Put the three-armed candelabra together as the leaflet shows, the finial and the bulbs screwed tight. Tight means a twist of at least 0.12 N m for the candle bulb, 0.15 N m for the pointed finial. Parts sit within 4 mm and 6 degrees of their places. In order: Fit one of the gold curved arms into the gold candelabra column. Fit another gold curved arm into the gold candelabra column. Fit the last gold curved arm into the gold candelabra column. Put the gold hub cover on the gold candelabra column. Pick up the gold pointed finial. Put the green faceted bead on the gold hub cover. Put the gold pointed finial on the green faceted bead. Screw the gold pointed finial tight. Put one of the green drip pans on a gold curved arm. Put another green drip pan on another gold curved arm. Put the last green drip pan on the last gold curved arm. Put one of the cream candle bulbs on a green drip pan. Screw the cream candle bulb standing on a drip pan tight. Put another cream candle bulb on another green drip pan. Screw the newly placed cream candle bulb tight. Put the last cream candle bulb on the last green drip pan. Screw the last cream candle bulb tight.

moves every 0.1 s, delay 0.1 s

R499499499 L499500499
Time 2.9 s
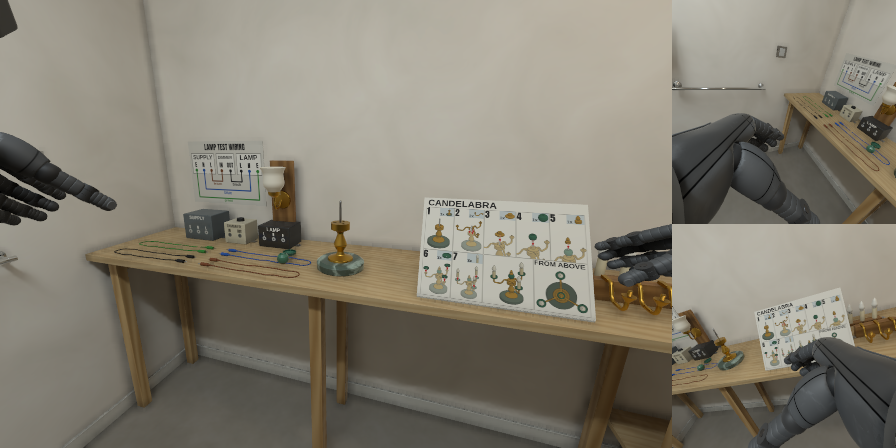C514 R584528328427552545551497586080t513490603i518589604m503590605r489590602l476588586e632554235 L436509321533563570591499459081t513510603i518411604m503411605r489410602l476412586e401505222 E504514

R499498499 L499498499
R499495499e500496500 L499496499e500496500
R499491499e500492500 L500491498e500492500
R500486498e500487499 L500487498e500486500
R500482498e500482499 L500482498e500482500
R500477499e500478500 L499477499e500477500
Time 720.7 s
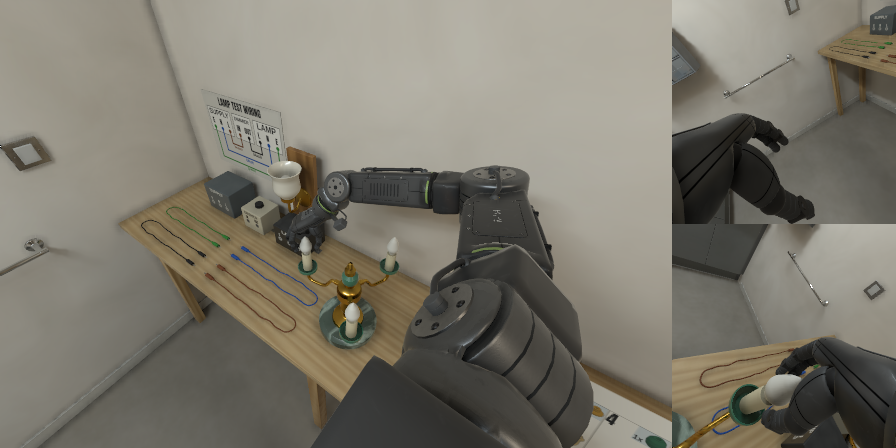C541 R483630380502600500400502493038t512514604i520565606m505565605r492534553l482532548e564565342 L388621221516596522581500441065t513499604i520422606m505422605r492466555l482467550e417547132 E447541

R499498497499466502500r500500502l500500501
R500498498500482501500l500500501
hold
hold
hold
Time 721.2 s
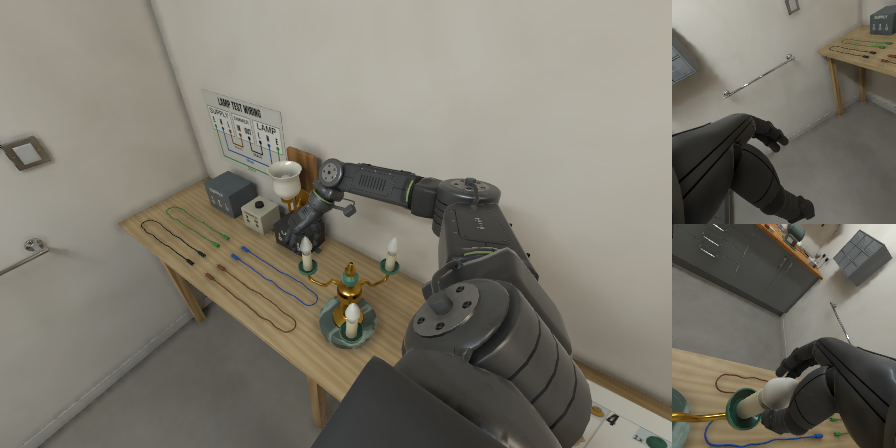C541 R482629379499600499410499457038t512514604i520565606m505565605r492533555l482532550e556572343 L388621221516596522581500441065t513499604i520422606m505422605r492466555l482467550e418547131 E447541

Rt500501500i500497500m500499500
Rt500505500i500493500m500495500
R501500499500501500500m500495500
Rt500505500i500493500m500495500
R501499499500501500500t500501500i500493500m500495500
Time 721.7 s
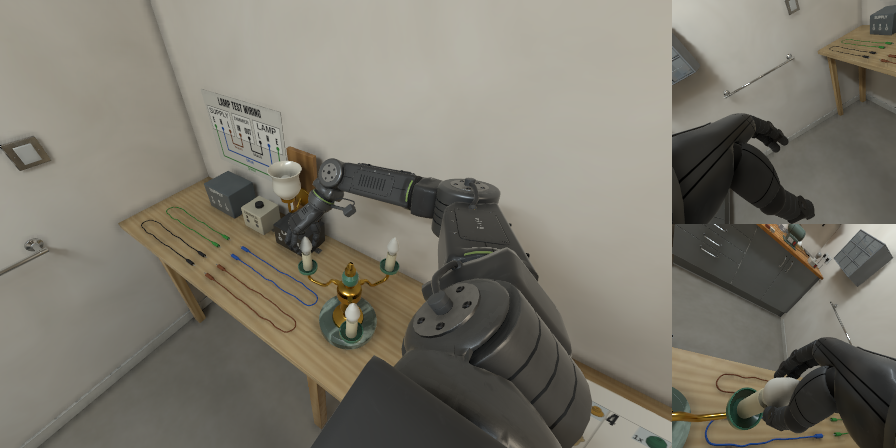C541 R483629379500600499410499457029t512518605i520559606m505560605r492534555l482532550e556572344 L388621221516596522581500441065t513499604i520422606m505422605r492466555l482467550e417547132 E447541

R501499499500503500500t500499500i500495500m500495500
R501499499500512500500i499498499m500495500
R501500499500524500500t501503500i499495499m500499500
R502500500500540500500t501509498i499493498m500498498r500500499
R502499500500553500500t502514497i499490497m500495497r500500498l500500498
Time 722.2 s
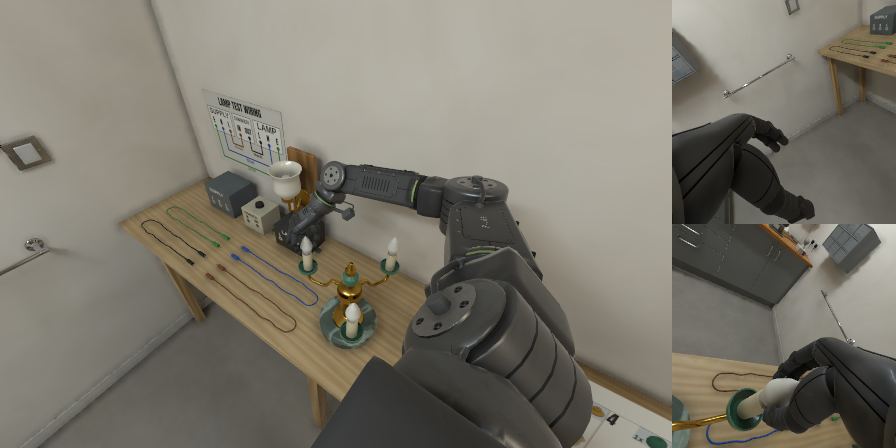C541 R483629379500600499404500472026t512517605i520556606m505556606r492534555l482532550e559570343 L388621221516596522581500441065t513499604i520422606m505422605r492466555l482467550e418547132 E447541

R502499499500559500500t502516496i498489497m499493497r500500497l501500498
R501498498500559501500
R501498498501558502500t502513497i498488497r500500498l501501498
R500498498501558502500m500493498r500500498
R500498498502560502500r500500498l500500498
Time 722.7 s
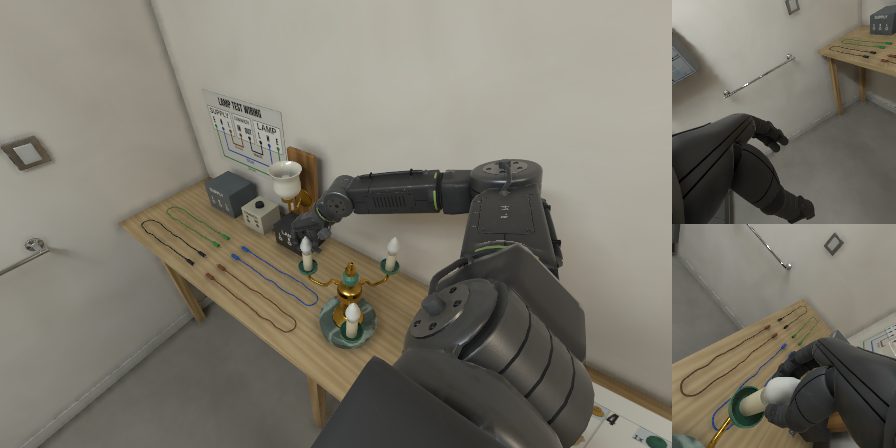C541 R483630380502600499409502541022t512520604i521555606m505556605r492533552l483533547e568561341 L388621221516596522581500441065t513499604i520422606m505422605r492466555l482467550e418547132 E447541

R500497499502563502500e487516504
R500497499503563502500r500500498l500500498
R500497499503558502500
R500497499502545501500
R500497499502527500500r500501498l500501499
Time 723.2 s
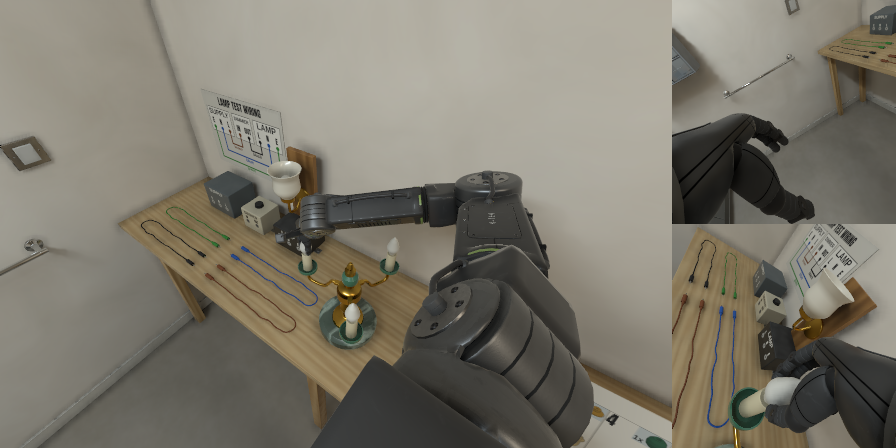C541 R483630379499600500476500597022t511520604i521554606m505556605r492533549l482533544e563567342 L388621221516596522581500441065t513499604i520422606m505422605r492466555l482467550e417547131 E447541

R500497499501513500500
hold
hold
Rt504514497i497489496r499501499l500501499
hold
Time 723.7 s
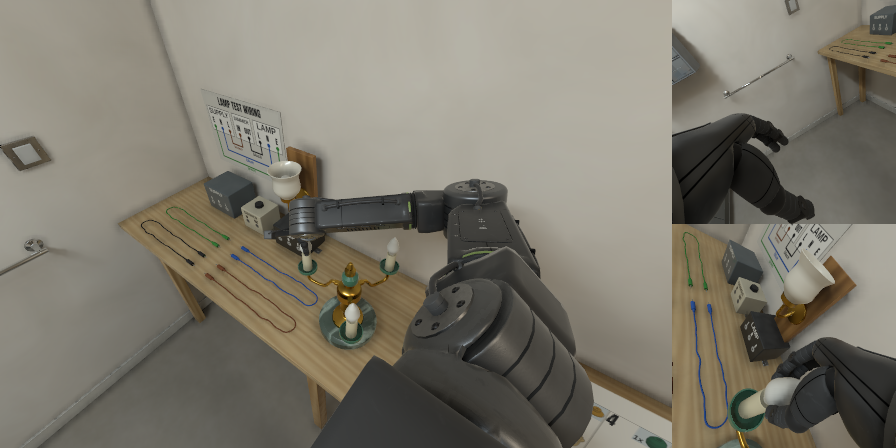C541 R483630379499600500493499600022t511520604i521554606m505555605r492534548l482534544e559571342 L388621221516596522581500441065t513499604i520422606m505422605r492466555l482467550e417547131 E447541

hold
R500496498
R500495498
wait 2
R499496498501494500500t503511498i498492498m500496499r500501500
R500496498501484500500t501504499i499497499m500498499
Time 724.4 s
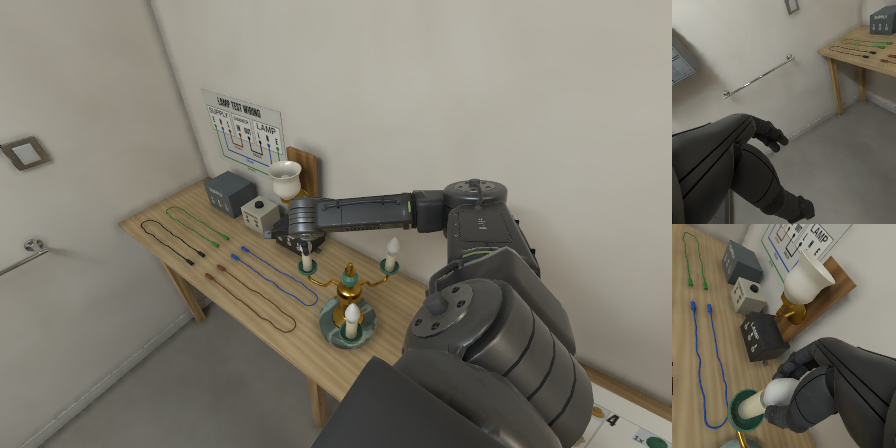C541 R483630379499600500493500600023t511519604i520554606m505555605r491535547l482535543e559571342 L388621221516596522581500441065t513499604i520422606m505422605r492466555l482467550e417547131 E447541

R500496498500465500500t500499500i500501500m500501500r500499500
R500496498500449500500t500499500i500501500m500501500r500499500
R500497498499439500500t500499500i500502500m500502500
R502498498500436500500t500498500i500502500m500502500
R502498499500438501500t500495500i500506499m500505499r500500501l500500501
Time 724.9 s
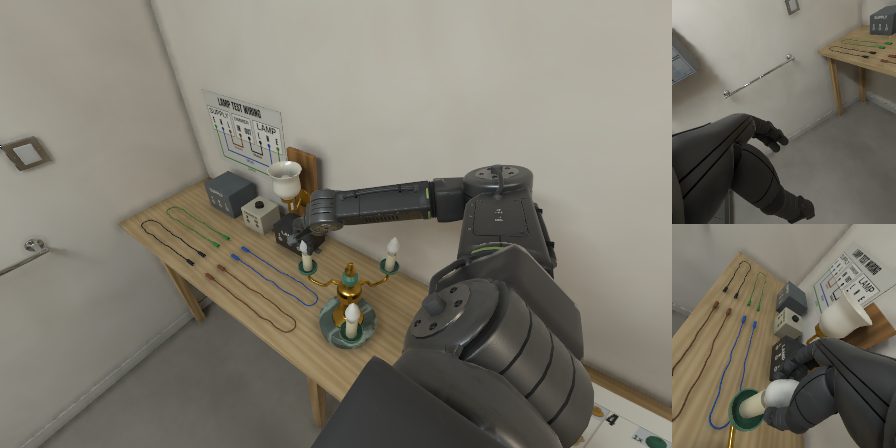C541 R482630379500600499440501580028t511517604i520557606m505559606r491535547l482535543e565564341 L388621221516596522581500441065t513499604i520422606m505422605r492466555l482467550e417547132 E447541

R502498501500440502500i500509499m501507499r500500503l500499501
R501498502500441502500t501498500i500507499m501507499r500501504l500498504
R500498502500437502500i500503500m501503500r500499505l500499503
R499498501500434503500t501501500r500500503l501499505
R498497499499437503500m500498500r500500503
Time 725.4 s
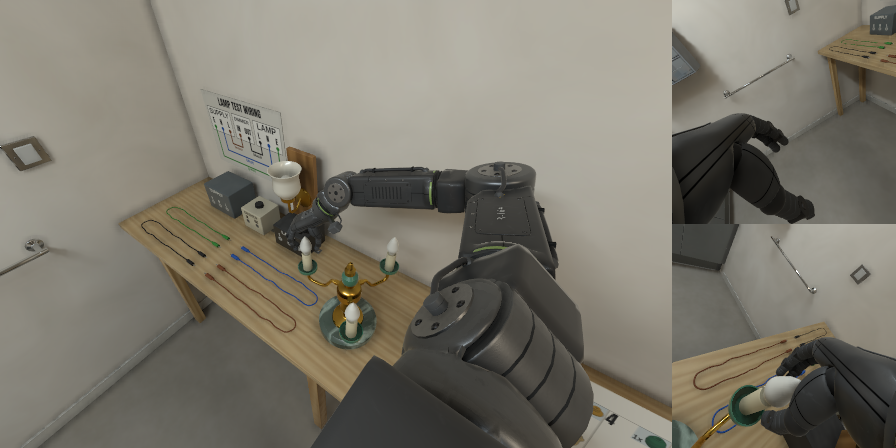C541 R483629380502600499400502507040t512513604i520565605m506566605r492534552l481533546e566563342 L388621221516596522581500441065t513499604i520422606m505422605r492466555l482467550e417547132 E447541

R498498497499446503500r500500502l501499503
R499498497499464502500
Rr500500501l500500501e484506504
Rr500500501
hold
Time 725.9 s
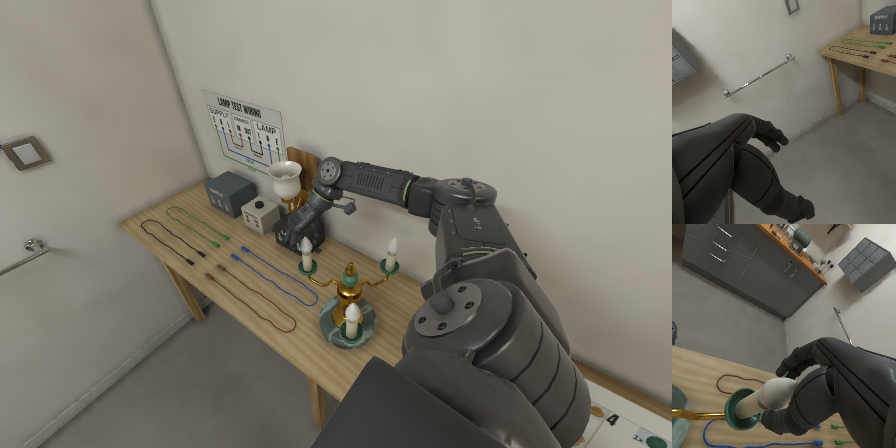C541 R482629379499600499412499452038t512514604i520565605m506565605r492534554l482532550e555572344 L388621221516596522581500441065t513499604i520422606m505422605r492466555l482467550e418547131 E447541

hold
hold
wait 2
R501500499
R502501499
R502502499
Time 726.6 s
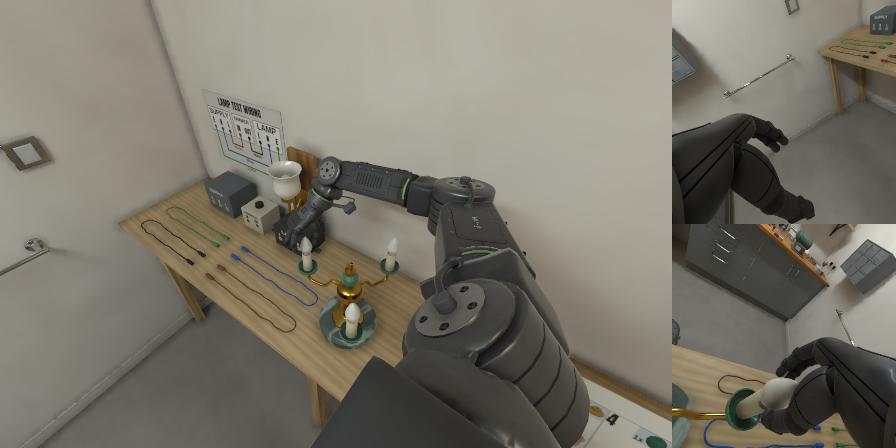C541 R482629379500600499413499450038t512514604i520565605m506565605r492534555l482533550e554571344 L388621221516596522581500441065t513499604i520422606m505422605r492466555l482467550e417547132 E447541

hold
hold
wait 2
R500498499t500505500i500495500m500495500
hold
R500498499500501500500t500505500i500494500
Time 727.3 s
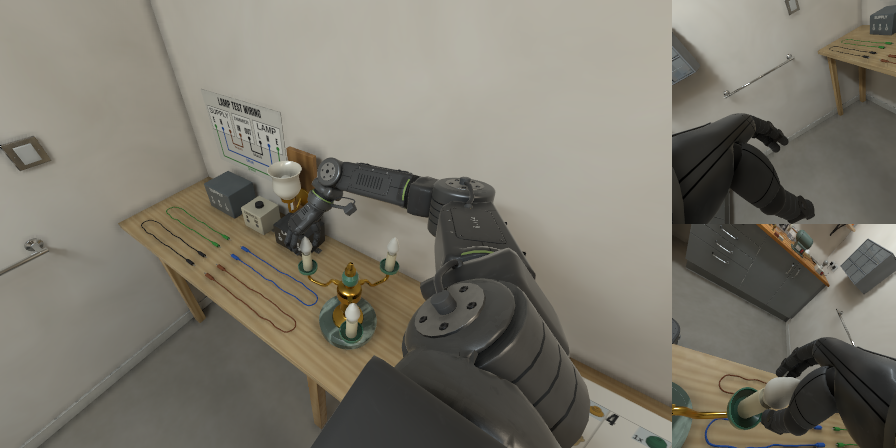C541 R483630379500600499413499450036t512515604i520564606m506564605r492534555l482533550e554572344 L388621221516596522581500441065t513499604i520422606m505422605r492466555l482467550e417547132 E447541

Rt500504500i500494500m500495500
R501499499t500499500i500494500
R501499499500503500500i500499500m500496500
R501499499500512500500t500503499i499498499m500499500
R501499499500525500500t501511498i499495499m500498499r500500499l500500499
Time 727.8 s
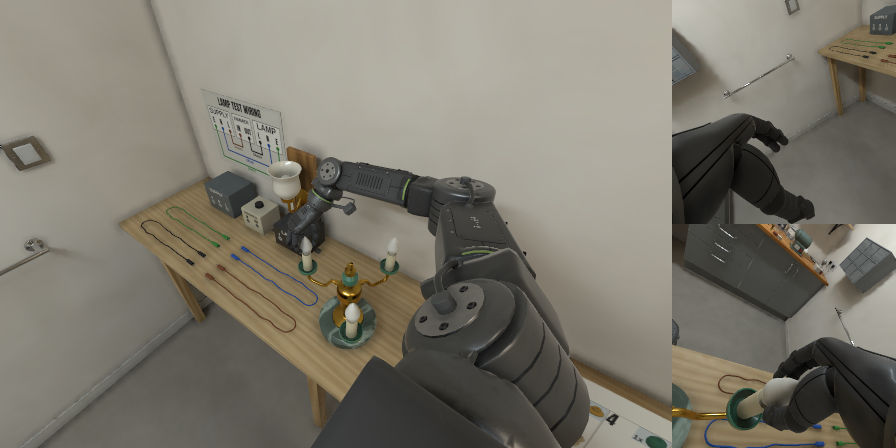C541 R482629379500600499412499452028t512517605i520557606m506557605r492534555l482533550e554571344 L388621221516596522581500441065t513499604i520422606m505422605r492466555l482467550e417547132 E447541

R502499500500541500500t501516497i499492498m499495498r500500498l500500498
R502499499500554500500t502516497i499491498m499493498l501500498
R502499499501559500500i499491497m499492497r500500498l501500498
R501499498501559501500i498490497r500500498l501501498
R500499498501557502500r500500498
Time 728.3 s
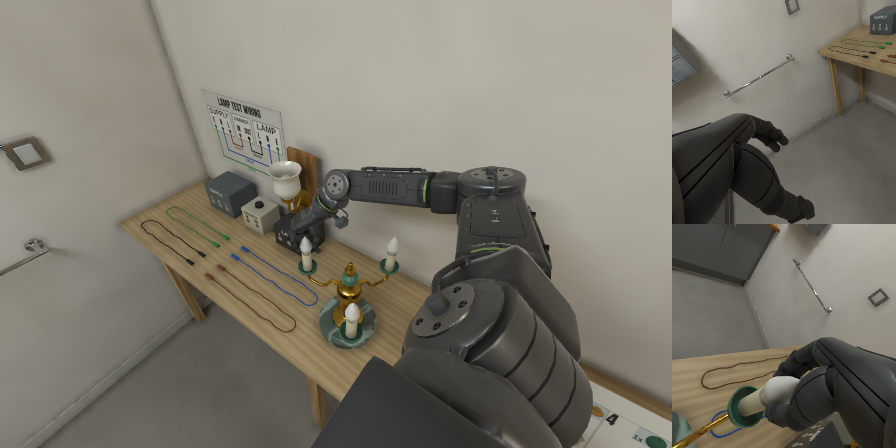C541 R483630380501600499400501496023t512520604i521557606m505556605r492534553l482533548e564564342 L388621221516596522581500441065t513499604i520422606m505422605r492466555l482467550e417547132 E447541

R500498498500557502500r500500498l500500498
R499498498501559502500
R499498499502563502500r500500498l500500498
R499497499503563502500
R499497500503559502500
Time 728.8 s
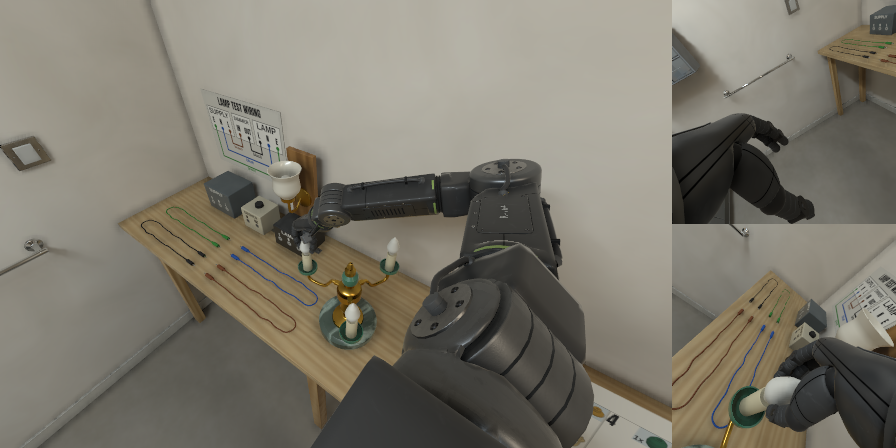C541 R483630379501600498435502576023t511521604i520557605m504556605r492534550l482533545e567562341 L388621221516596522581500441065t513499604i520422606m505422605r492466555l482467550e417547131 E447541

R500497500502549501500t504514497m501493498r500501498l500501499e474525506
R500497499502532500500
hold
hold
Rt505515496r500501499l500501499
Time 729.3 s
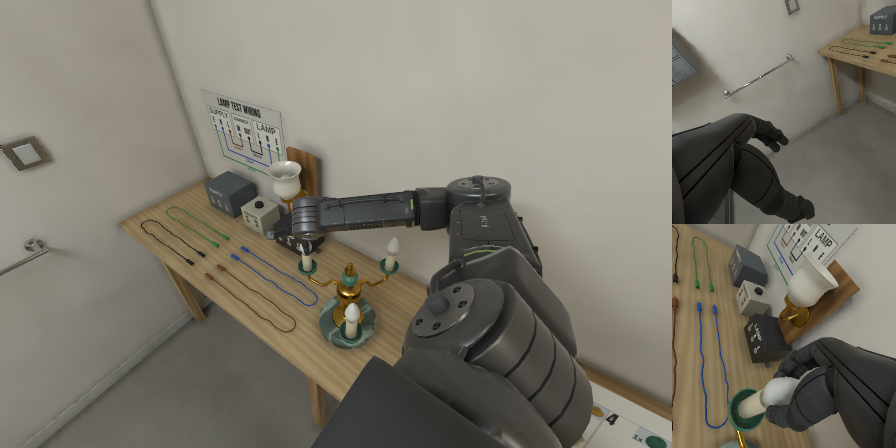C541 R483630379498600500488500599023t510520604i520556605m505556605r492535548l482534544e560570342 L388621221516596522581500441065t513499604i520422606m505422605r492466555l482467550e417547132 E447541

hold
Rt504512497i499492498m500494498
R499497499500495500500t501505499i500497499m500498499
R499497500500487500500t499500500i500501500m500501500r500499501l500499501
R499498499500470500500t500499500
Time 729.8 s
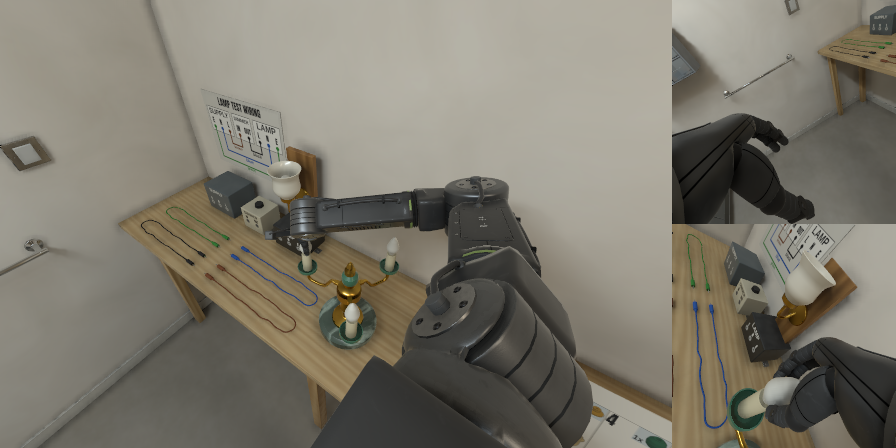C541 R483630379499600501490499599024t511520604i520556605m505556605r492536547l482535543e559570342 L388621221516596522581500441065t513499604i520422606m505422605r492466555l482467550e417547131 E447541

R500498499500452500500t500499500i500502500m500502500
R501499499500440500500t500498500i500502500m500502500
R502499499500436500500t500496500i500505500m500505500
R502498501500437501500t501495500i500506500m500507499r500499502l500500502
R502497502501440502500t502497500m500505500r500498503l500500503
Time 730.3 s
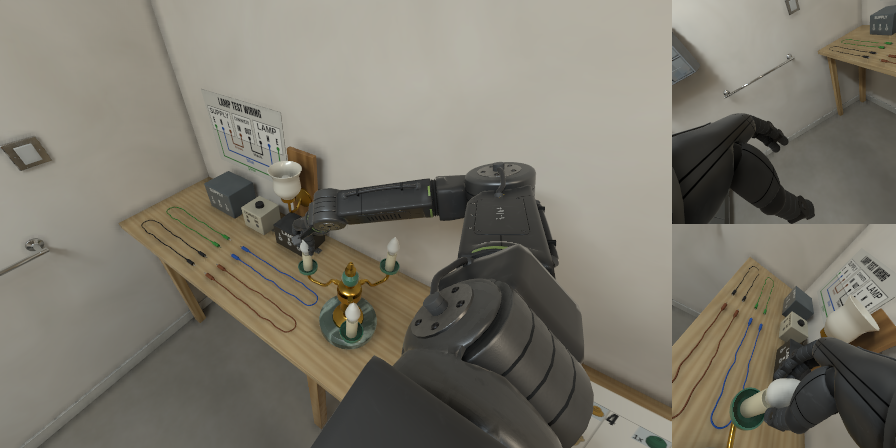C541 R482630379501600498434502575031t510516605i520560605m505560606r492535548l482534544e567562341 L388621221516596522581500441065t513499604i520422606m505422605r492466555l482467550e417547132 E447541

R501497503501441502500m500502500r500499505l500499502
R500497503501438502500t501500500l500500501
R499497501500434502500r500501504l501499503
R498497499499436503500r500500502l500500501
R498498498499443503500l500500501
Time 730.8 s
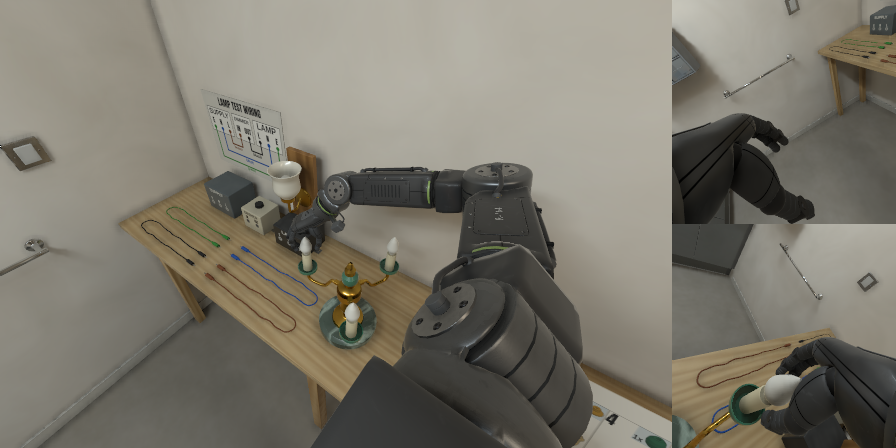C541 R483630380502600500400502500038t512513605i520565605m505565605r492534554l482534547e564565342 L388621221516596522581500441065t513499604i520422606m505422605r492466555l482467550e417547132 E447541

R499498497499461502500r500500501l500500501
R500498497499478501500l501499502
hold
hold
hold
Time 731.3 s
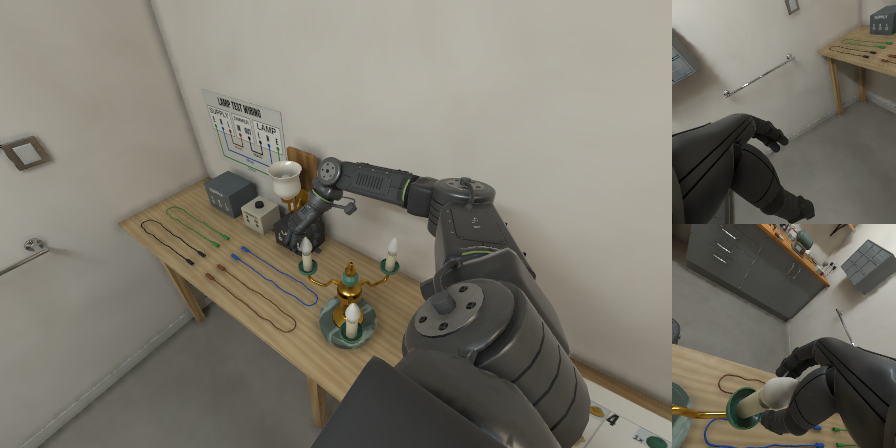C541 R483629379499600499414499450038t512513605i520565605m505565605r492534556l482533549e554572344 L388621221516596522581500441065t513499604i520422606m505422605r492466555l482467550e418547131 E447541

hold
R500500500t500505500i500495500m500495500
R500501500
R500500499500501500500t500505500i500495500m500495500
R501500499t500505500i500495500m500495500
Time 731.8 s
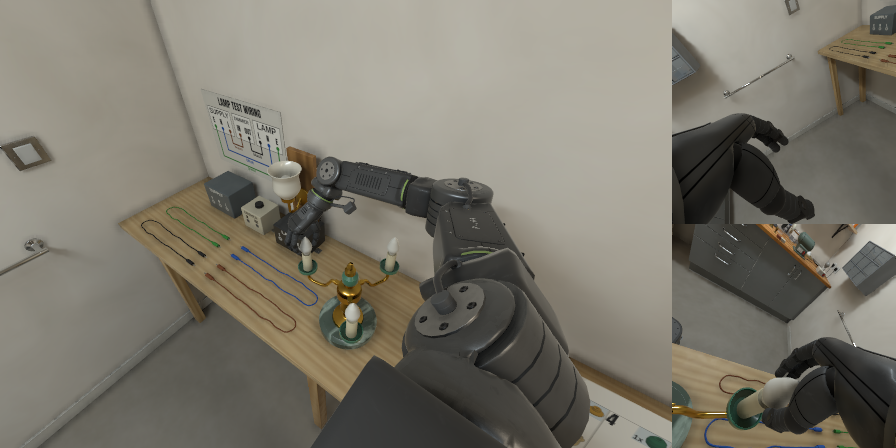C541 R482629380500600499414499449032t512517605i520561605m505561605r492534556l482533550e553572344 L388621221516596522581500441065t513499604i520422606m505422605r492466555l482467550e417547132 E447541

Rt500499500i500495500m500495500
R501499499500503500500i500495500m500495500
R501499499500513500500t501502500i499498500m500499500
R501499499500527500500t501509499i499496499m500497499r500500499
R502500500501544500500t502515497i499494498m500495497r500500497l500500498
